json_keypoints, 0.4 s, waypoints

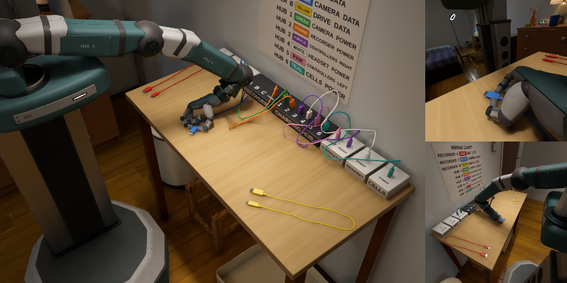R 171 413 -2, 43 -59 -69, -81 -59 0, 5, tips 18 32 106, 18 60 107, 6 44 64. Base. Camera 1063 -78 897, -62 39 -68, 57 82 -5
{"arm": {"points": [120.0, 483.8, 80.2, 181.2, 420.7, -2.4, 161.0, 406.1, -2.4], "thumb": [18.3, 32.2, 106.1], "index": [18.2, 60.3, 107.0], "middle": [6.3, 44.0, 63.9]}, "base": [0.0, 0.0, 0.000]}

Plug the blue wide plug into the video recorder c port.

{"arm": {"points": [107.9, 482.0, 70.7, 170.0, 410.5, -3.7, 153.6, 399.1, -3.7], "thumb": [18.1, 37.4, 103.8], "index": [18.8, 54.8, 105.0], "middle": [6.3, 45.0, 63.1]}, "base": [0.2, 0.0, 0.000]}
